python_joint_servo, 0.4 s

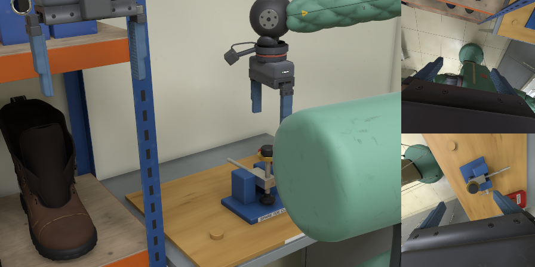R joints -18 137 36 115 -46 80 142, 609 -275 1165, 0 0 -100, 99 -15 0, 110. L joints 158 46 -103 115 147 -104 71, 413 164 1363, 0 0 -100, 0 -100 0, 110. Torso joints 507. Base. Camera -172 354 1515, 81 -47 -36, -52 -86 -4
right.servo_j([-0.307, 2.385, 0.626, 2.010, -0.802, 1.393, 2.482])
right.gripper.move(0.110)
left.servo_j([2.752, 0.808, -1.795, 2.011, 2.573, -1.812, 1.239])
left.gripper.move(0.110)
torso.move(0.507)
base.move(0.000, 0.000, 0.000)

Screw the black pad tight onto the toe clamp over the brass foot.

right.servo_j([-0.266, 2.389, 0.647, 2.015, -0.762, 1.434, 2.495])
left.servo_j([2.750, 0.808, -1.796, 2.010, 2.571, -1.812, 1.237])
